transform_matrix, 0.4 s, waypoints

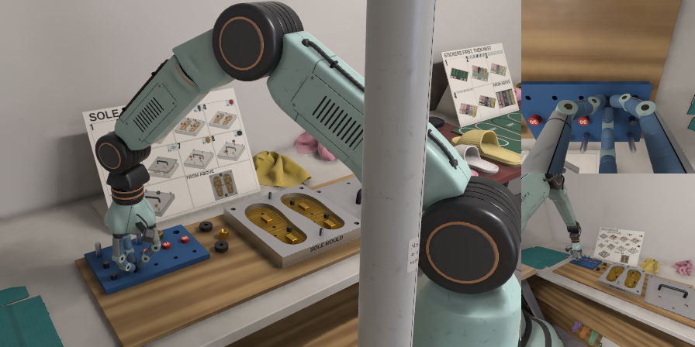R 508 250 49, 1 0 -100, 51 86 0, 7, tips 0 -12 146, 10 6 146, -9 5 146. Base. Camera -297 527 657, 73 -53 -44, -58 -82 3
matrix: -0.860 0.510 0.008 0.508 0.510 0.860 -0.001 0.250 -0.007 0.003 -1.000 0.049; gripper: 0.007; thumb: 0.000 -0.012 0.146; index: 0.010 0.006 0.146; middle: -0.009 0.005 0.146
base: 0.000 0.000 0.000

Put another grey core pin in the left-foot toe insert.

matrix: -0.865 0.502 0.001 0.512 0.502 0.865 -0.001 0.222 -0.001 0.000 -1.000 0.079; gripper: 0.000; thumb: 0.000 -0.005 0.143; index: 0.001 0.000 0.140; middle: 0.001 -0.001 0.140
